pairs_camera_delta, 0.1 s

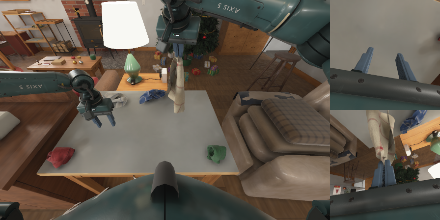R 50 -202 428, 15 19 97, -97 -18 18, 2. L -256 59 528, 5 72 69, -100 8 -2, 50. Base. Head 0 45. Camera 1320, 0 -71 -71

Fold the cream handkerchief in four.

R: position x=+0 y=+0 z=+0 grip=+1 | L: position x=+4 y=-4 z=+0 rotation rx=-1.5 ry=+0.0 rz=-4.9 | base forward=+0 left=+0 turn_left=+0.0
